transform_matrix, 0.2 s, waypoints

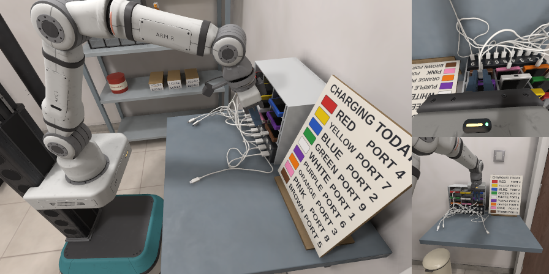R 685 -71 141, 36 4 -93, -11 99 0, 11. Camera 559 -555 508, -3 75 -66, 100 0 -5
matrix: -0.925 -0.108 0.364 0.685 -0.102 0.994 0.037 -0.071 -0.366 -0.003 -0.931 0.141; gripper: 0.011

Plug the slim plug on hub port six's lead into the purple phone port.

matrix: -0.925 -0.108 0.364 0.688 -0.102 0.994 0.036 -0.070 -0.366 -0.003 -0.931 0.141; gripper: 0.000
